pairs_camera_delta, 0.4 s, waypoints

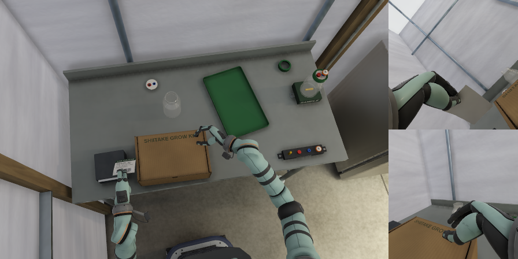R 14 36 1174, -84 29 47, -25 -96 16, 16, tips 13 25 104, 18 53 105, 4 53 105. L -244 154 1067, -16 -53 83, 7 84 55, 0, tips 12 -36 103, 15 -44 104, 4 -45 104. Base. Camera 1283, 4 -35 -94

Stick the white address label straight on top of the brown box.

R: position x=+0 y=+0 z=+0 grip=+1 thumb thumb_x=+0 thumb_y=+0 thumb_z=+0 index index_x=+0 index_y=+0 index_z=+1 middle middle_x=+0 middle_y=+0 middle_z=+0 | L: position x=+77 y=-40 z=+18 rotation rx=-0.1 ry=+0.4 rz=+0.9 thumb thumb_x=+3 thumb_y=-16 thumb_z=-7 index index_x=+1 index_y=+12 index_z=-6 middle middle_x=+0 middle_y=+5 middle_z=-3 | base forward=+0 left=+0 turn_left=+0.0
